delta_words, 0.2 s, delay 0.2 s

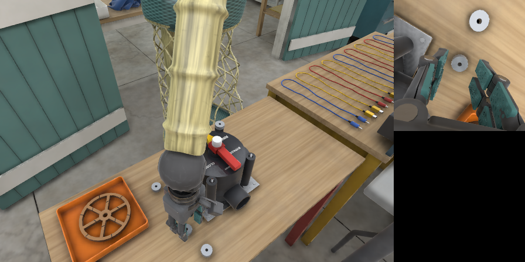R -26 589 262, 0 100 0, -63 0 -77, 44. Camera 645, 0 71 70, 100 0 0

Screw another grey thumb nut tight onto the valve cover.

R down 17 near 1 tipaway 0
